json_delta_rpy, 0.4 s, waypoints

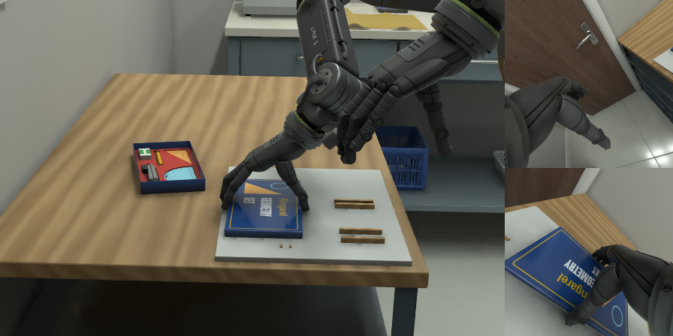R 506 -29 16, 1 0 -100, 99 -15 1, 81, tips 13 -20 98, 18 99 99, 3 98 101, -10 98 98, -24 90 85. L 436 366 235, 0 0 -100, -100 0 0, 81, tips 13 10 103, 18 -89 104, 3 -90 105, -11 -90 102, -24 -88 86. Base. Camera 673 1121 486, -12 -94 -33, -99 12 2

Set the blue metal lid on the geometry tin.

{"right": {"position": {"x": 0.1, "y": -0.1, "z": 10.5}, "rotation": {"roll": 0.0, "pitch": 0.1, "yaw": 0.0}, "thumb": {"thumb_x": -2.1, "thumb_y": 6.1, "thumb_z": 2.1}, "index": {"index_x": 0.0, "index_y": -6.1, "index_z": 2.0}, "middle": {"middle_x": 0.1, "middle_y": -6.2, "middle_z": 1.6}, "ring": {"ring_x": 0.6, "ring_y": -3.6, "ring_z": 1.7}, "little": {"little_x": 0.0, "little_y": 0.0, "little_z": 0.1}}, "left": {"rotation": {"roll": 0.1, "pitch": -0.1, "yaw": 0.0}}, "base": {"forward": 0.1, "left": -0.2, "turn_left": 0.0}}
